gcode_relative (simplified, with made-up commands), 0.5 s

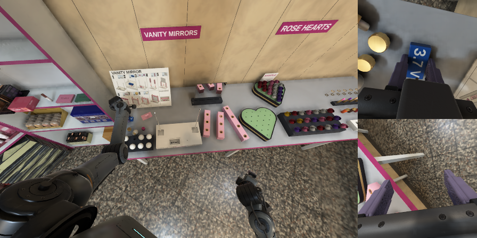R 410 -269 120, 43 -27 -86, -89 5 -46, 94. L 423 603 20, 0 1 -100, 82 57 0, 35. Base. Head 29 61. Camera 217 32 836, 43 24 -87, 49 -87 0

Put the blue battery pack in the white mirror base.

T2 G91 G1 X-20.3 Y-30.0 Z44.3 A0.9 B-2.5 C-0.9 S25.5
